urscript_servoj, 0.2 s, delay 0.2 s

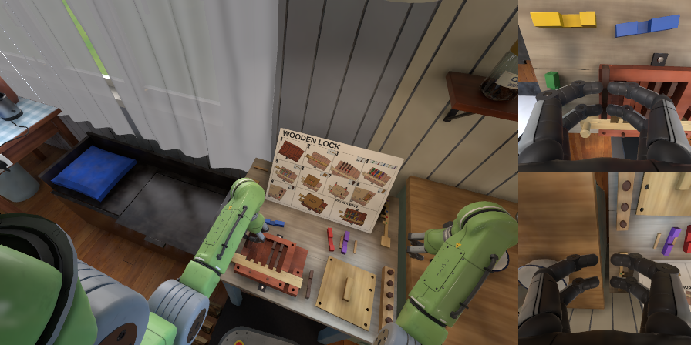R joints 27 5 13 106 117 152 8, 457 -384 981, 16 -7 -99, 14 99 -5, 15, tips 18 -15 131, 18 16 130, -18 15 130, -18 -16 131. L joints -10 -26 64 55 38 -114 131, 441 132 871, 0 0 -100, -12 -99 0, 5, tips 18 11 130, 18 -10 130, -18 -10 130, -18 11 130. Torso joints 817. Base. Camera 106 17 1658, 61 15 -78, 24 -97 0
servoj([0.4629, 0.0922, 0.2282, 1.8479, 2.0398, 2.6491, 0.1370]) # right
rq_move(225) # right
set_thumb([0.018, -0.015, 0.131]) # right
set_index([0.018, 0.016, 0.130]) # right
set_middle([-0.018, 0.015, 0.130]) # right
set_ring([-0.018, -0.016, 0.131]) # right
servoj([-0.1747, -0.4507, 1.1139, 0.9655, 0.6628, -1.9934, 2.2853]) # left
rq_move(245) # left
set_thumb([0.018, 0.011, 0.130]) # left
set_index([0.018, -0.010, 0.130]) # left
set_middle([-0.018, -0.010, 0.130]) # left
set_ring([-0.018, 0.011, 0.130]) # left
set_torso([0.817])
set_base([0.000, 0.000, 0.0000])

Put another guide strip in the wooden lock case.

servoj([0.4634, 0.0910, 0.2293, 1.8488, 2.0389, 2.6504, 0.1356]) # right
set_middle([-0.018, 0.014, 0.130]) # right
servoj([-0.1905, -0.5274, 1.1998, 0.9718, 0.8262, -2.0462, 2.3369]) # left
rq_move(255) # left
set_thumb([0.018, 0.007, 0.128]) # left
set_index([0.018, -0.004, 0.126]) # left
set_middle([-0.018, -0.003, 0.126]) # left
set_ring([-0.018, 0.003, 0.126]) # left
